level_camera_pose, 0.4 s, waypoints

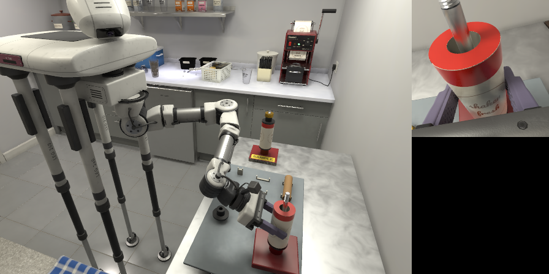R 205 551 457, 85 42 -30, -33 -1 -94, 55. Base. Camera 687, -1 50 86, 100 1 0
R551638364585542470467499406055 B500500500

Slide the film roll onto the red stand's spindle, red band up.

R551639364586542470467500406076
